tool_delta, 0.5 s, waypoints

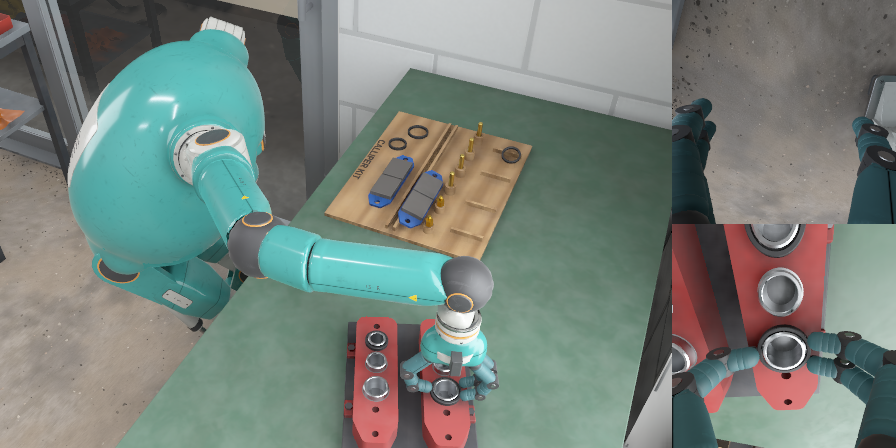R 161 907 612, 0 100 -1, 100 0 -6, 40, tips 0 -30 130, 12 27 131, -12 27 130. L -270 1595 1611, 0 100 0, 7 0 -100, 126, tips 0 75 145, 12 -74 147, -12 -74 147. Base. Camera 1812, 0 68 73, 100 0 0

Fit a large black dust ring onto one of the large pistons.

R500501499499500500484t500507498i500493498m500494499 L499500500499500500500 B499500500
